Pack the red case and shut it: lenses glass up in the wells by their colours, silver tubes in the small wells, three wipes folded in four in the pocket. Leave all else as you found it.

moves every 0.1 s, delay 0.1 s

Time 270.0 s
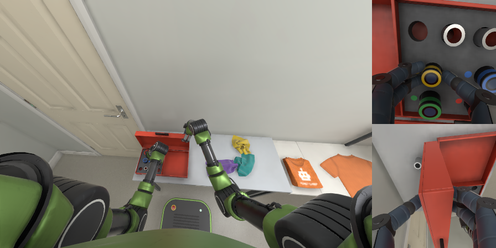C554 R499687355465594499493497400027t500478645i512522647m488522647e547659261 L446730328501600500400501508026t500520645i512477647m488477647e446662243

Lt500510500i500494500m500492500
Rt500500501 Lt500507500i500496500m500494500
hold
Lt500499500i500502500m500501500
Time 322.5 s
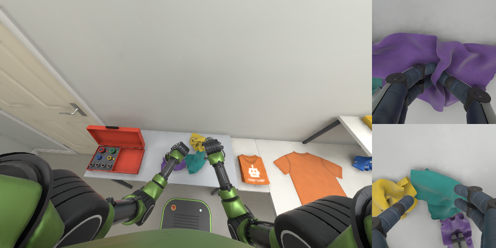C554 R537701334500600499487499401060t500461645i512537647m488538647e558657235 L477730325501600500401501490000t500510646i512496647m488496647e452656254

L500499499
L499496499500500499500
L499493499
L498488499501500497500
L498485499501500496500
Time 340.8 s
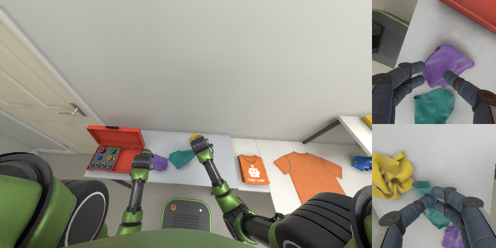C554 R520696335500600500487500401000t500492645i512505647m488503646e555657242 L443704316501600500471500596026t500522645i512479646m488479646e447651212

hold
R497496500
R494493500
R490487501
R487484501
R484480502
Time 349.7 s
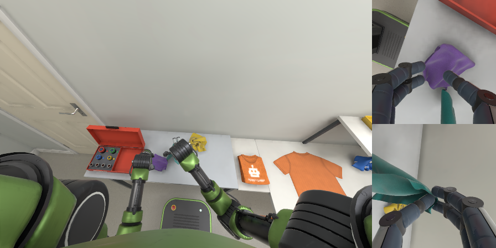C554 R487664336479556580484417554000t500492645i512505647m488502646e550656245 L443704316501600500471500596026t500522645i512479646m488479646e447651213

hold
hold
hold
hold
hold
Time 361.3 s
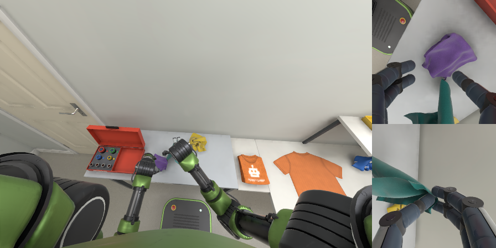C554 R487664336481556580488417555000t500492645i512505647m488502646e549656245 L452703312510598514451492587055t500536646i512464646m488464646e440647204

L521498491509485493500
L521498491509485492500
L521498491509485492500
L521498492510485492500
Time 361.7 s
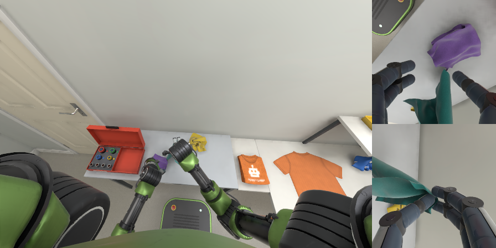C554 R487664336481556580488417555000t500492645i512505647m488502646e549656245 L459702310514595528434488575055t500536646i512464646m488464646e428644203

L520499493510484493500
L520499494509484493500
L521499496509485492500
L521498497509486492500
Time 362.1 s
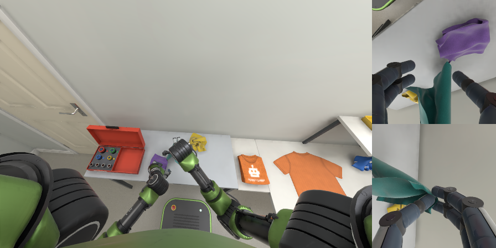C554 R487664336481556580488417555000t500492645i512505647m488502646e549656245 L466702308516590540422487561055t500536646i512464646m488464646e418643207

L521499498510486491500
L521499499510486491500
L521500501510486491500
L522500502509486491500
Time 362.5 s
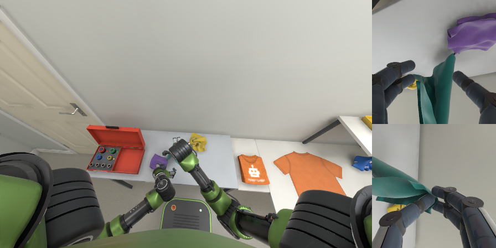C554 R487664336481556580488417555000t500492645i512505647m488502646e549656245 L474701308517582555410490542055t500536646i512464646m488464646e411646220

L521501503509486491500
L521501503509486491500
L519501503508488492500
L517501502507490493500
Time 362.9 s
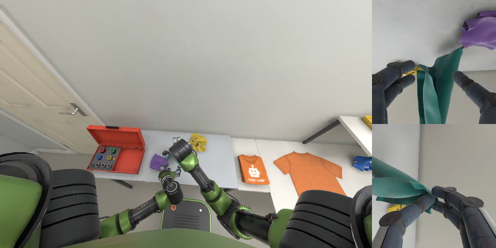C554 R487664336481556580488417555000t500492645i512505647m488502646e549656245 L481702310515573567403496526055t500536646i512464646m488464646e414649229

L513500502505492494500
L508500501504494496500
L505500500
hold
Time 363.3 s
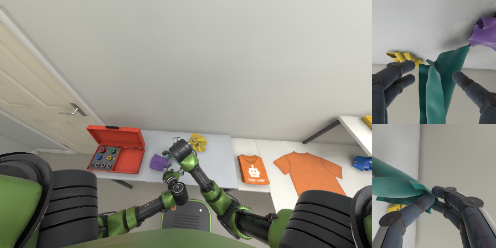C554 R487664336481556580488417555000t500492645i512505647m488502646e549656245 L484702311513568572402500518055t500536646i512464646m488464646e417651232

hold
hold
hold
hold
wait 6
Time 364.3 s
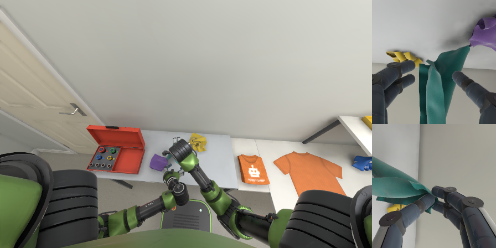C554 R487664336481556580488417555000t500492645i512505647m488502646e549656245 L485702311513568572402500517055t500536646i512464646m488464646e417651232

hold
hold
hold
hold
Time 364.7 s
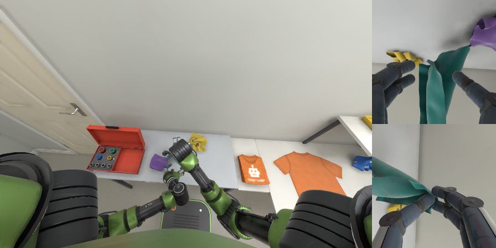C554 R487664336481556580488417555000t500492645i512505647m488502646e549656245 L485702311513568572402500517055t500536646i512464646m488464646e417651232

hold
hold
hold
hold
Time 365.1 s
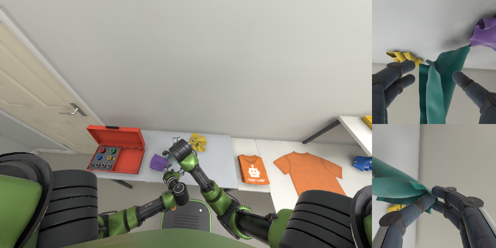C554 R487664336481556580488417555000t500492645i512505647m488502646e549656245 L485702311513568572402500517055t500536646i512464646m488464646e417651232

hold
hold
hold
hold
hold
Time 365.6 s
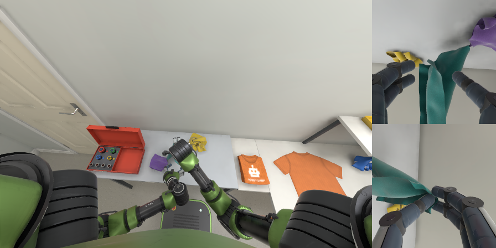C554 R487664336481556580488417555000t500492645i512505647m488502646e549656245 L485702311513568572402500517055t500536646i512464646m488464646e417651232

hold
hold
hold
hold
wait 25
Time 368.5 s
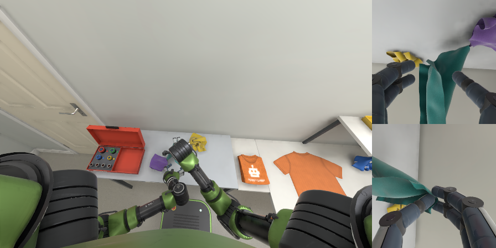C554 R487664336481556580488417555000t500492645i512505647m488502646e549656245 L485702311513568572402500517055t500536646i512464646m488464646e417651232

hold
hold
hold
hold
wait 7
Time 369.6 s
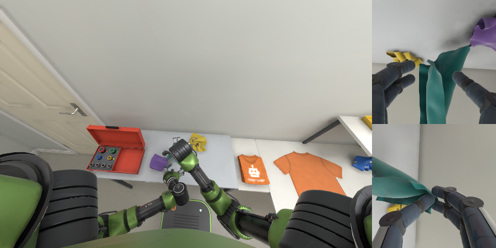C554 R487664336481556580488417555000t500492645i512505647m488502646e549656245 L485702311513568572402500517055t500536646i512464646m488464646e417651232

hold
hold
L501501502
L502504505
L503507509
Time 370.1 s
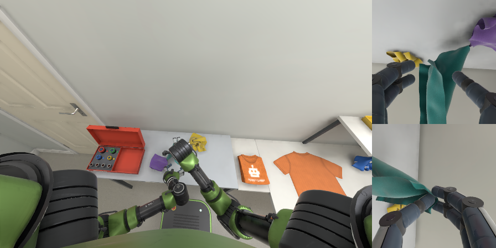C554 R487664336481556580488417555000t500492645i512505647m488502646e549656245 L485702311513568572402500517055t500536646i512464646m488464646e418651232

L504508511
L504509513
L504509513
L504510513
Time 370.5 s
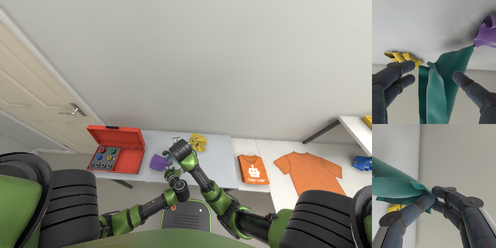C554 R487664336481556580488417555000t500492645i512505647m488502646e549656245 L486705315513568572402500517055t500536646i512464646m488464646e421652232

L503509512
L503508510
L502506508
L502503504
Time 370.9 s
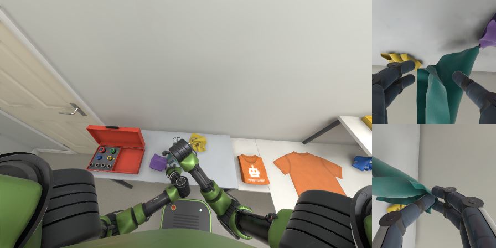C554 R487664336481556580488417555000t500492645i512505647m488502646e549656245 L487709320513568572402500517055t500536646i512464646m488464646e426653232

hold
hold
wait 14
Lt500495500i500505500m500505500
hold
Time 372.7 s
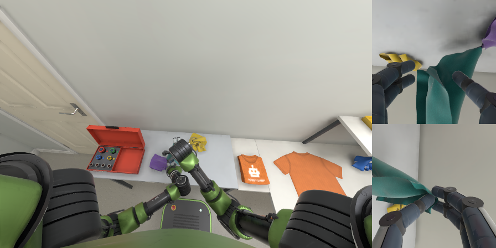C554 R487664336481556580488417555000t500492645i512505647m488502646e549656245 L487709321513568572402500517055t500536646i512464646m488464646e426653232

Lt500495500i500505500m500505500
Lt500495500i500505500m500505500
Lt500495500i500505500m500505500
Lt500495500i500505500m500505500
